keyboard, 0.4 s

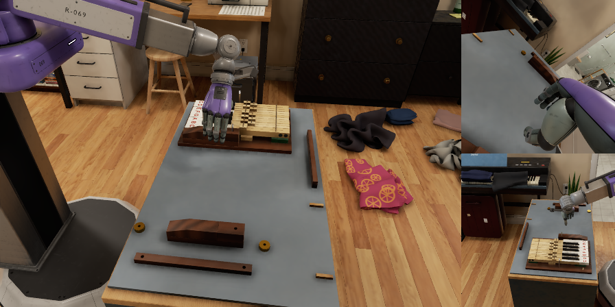R -25 541 800, -9 100 1, -10 0 -99, 47, tips 15 17 122, 21 79 123, 4 78 122, -12 79 119, -27 81 107. Base. Camera 663, 0 61 79, 100 0 0

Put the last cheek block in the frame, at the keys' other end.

> d8 r1 s120 l2
